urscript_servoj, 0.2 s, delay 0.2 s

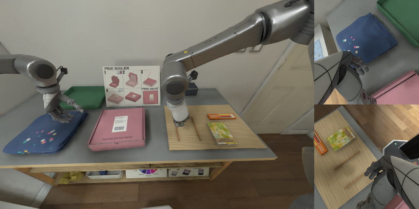R joints 121 52 -108 119 -80 72 67, 506 -128 192, 74 1 -67, -62 -36 -70, 69, tips 12 8 134, 25 94 135, 6 94 135, -11 94 131. L joints 115 84 -121 100 -73 75 -61, 545 365 172, 1 -50 -86, 2 -86 50, 69, tips 12 -8 134, 25 -94 135, 7 -94 135, -11 -94 131. Torso joints 648. Base. Head -5 39. Camera 141 -5 537, 77 -6 -63, -8 -100 0
servoj([2.1045, 0.9117, -1.8815, 2.0764, -1.3926, 1.2522, 1.1644]) # right
rq_move(85) # right
set_thumb([0.012, 0.008, 0.134]) # right
set_index([0.025, 0.094, 0.135]) # right
set_middle([0.006, 0.094, 0.135]) # right
set_ring([-0.011, 0.094, 0.131]) # right
servoj([2.0011, 1.4732, -2.1198, 1.7421, -1.2714, 1.3104, -1.0685]) # left
rq_move(85) # left
set_thumb([0.012, -0.008, 0.134]) # left
set_index([0.025, -0.094, 0.135]) # left
set_middle([0.007, -0.094, 0.135]) # left
set_ring([-0.011, -0.094, 0.131]) # left
set_torso([0.648])
set_base([0.000, 0.000, 0.0000])
set_head([-0.0806, 0.6827])

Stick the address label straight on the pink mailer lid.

servoj([2.1040, 0.9129, -1.8821, 2.0764, -1.3930, 1.2521, 1.1636]) # right
rq_move(84) # right
set_thumb([0.011, 0.008, 0.134]) # right
servoj([1.9792, 1.5413, -2.1052, 1.6320, -1.2817, 1.3576, -1.2278]) # left
rq_move(84) # left
set_thumb([0.011, -0.008, 0.134]) # left
